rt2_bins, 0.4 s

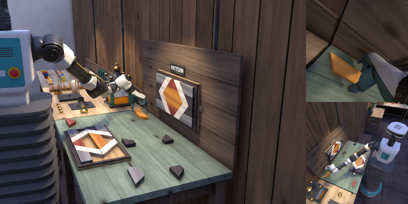R 435 -669 44, 0 -2 -100, 5 -100 2, 55, tips 15 -1 125, 15 94 125, 6 44 74, -10 40 66, -21 39 60. Base. Camera -1421 -261 622, 93 -25 -27, -26 -97 -1

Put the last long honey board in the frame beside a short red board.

0 129 126 112 127 127 126 130 128 132 128 128 122 128 128 128 128 128 128 128 128 128 128 128 128 128
